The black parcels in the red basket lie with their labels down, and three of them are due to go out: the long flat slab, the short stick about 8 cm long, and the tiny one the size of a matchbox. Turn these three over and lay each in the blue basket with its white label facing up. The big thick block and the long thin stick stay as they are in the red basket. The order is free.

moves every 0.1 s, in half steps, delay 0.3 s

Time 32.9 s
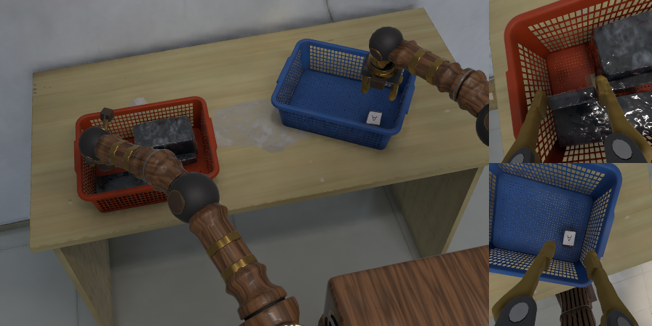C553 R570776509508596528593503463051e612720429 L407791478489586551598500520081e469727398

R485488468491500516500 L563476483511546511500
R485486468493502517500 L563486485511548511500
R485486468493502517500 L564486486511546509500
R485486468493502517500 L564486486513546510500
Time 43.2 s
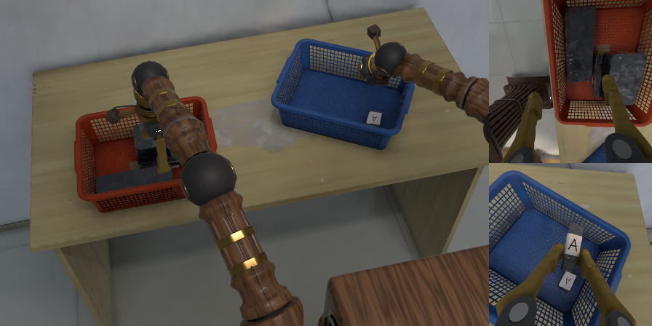C553 R569782530498578562600504497024e617728433 L437773462486599492460502592100e478711395

R503574488 L452520495495520528500
R503550488 L466516493495514522500
R504536486 L477510493496510516500
R504520486
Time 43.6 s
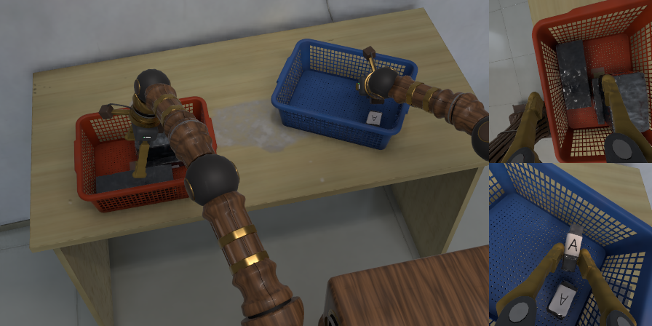C553 R570800533502576565600500498024e615738435 L424778464465593490474501597100e478717398

L498502490500502504500
hold
R503502488
hold
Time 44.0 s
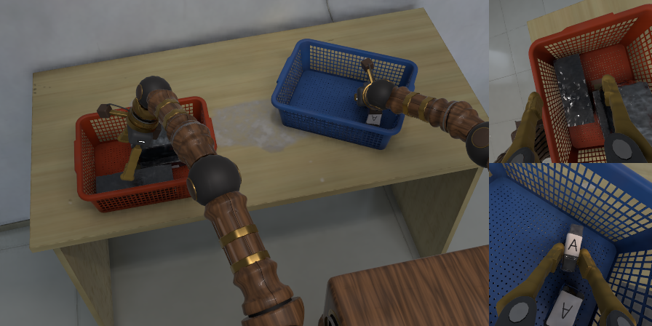C553 R570807533502575566600500498024e614742435 L419781464455589490481501598100e479719400

hold
hold
R503496488
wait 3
R503496488502500501515
hold
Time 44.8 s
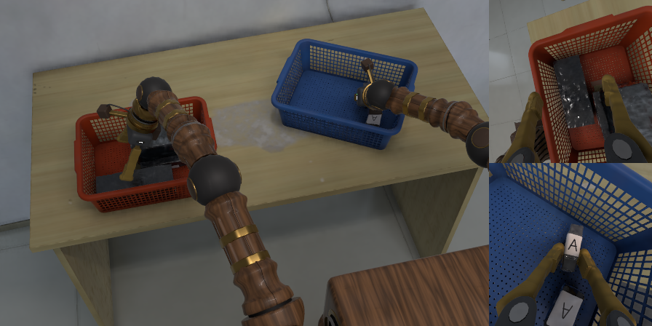C553 R570807533502575566600500498024e614742435 L418781464454588491481501598100e479719400

hold
R505496489500500500500
hold
hold
R502496490
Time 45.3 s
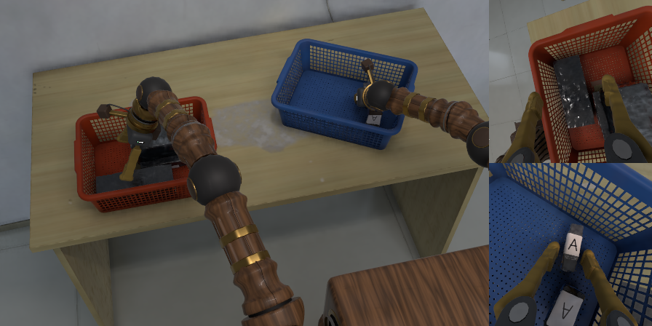C553 R570808532501575566600500498039e614742435 L418781464454588491481501598100e479719400

hold
hold
hold
R503462488 L503508488500500500480
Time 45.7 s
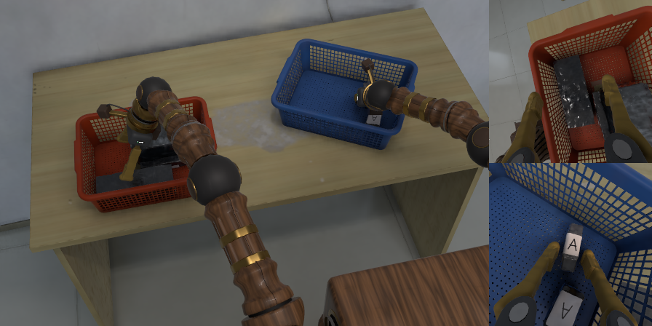C553 R570808533502575566600500498039e614742435 L418781464454588491481501598100e479719400

R503426488 L501518487
R503384488 L495534485502502501500
R503370488 L494548484
R503366488 L493560486
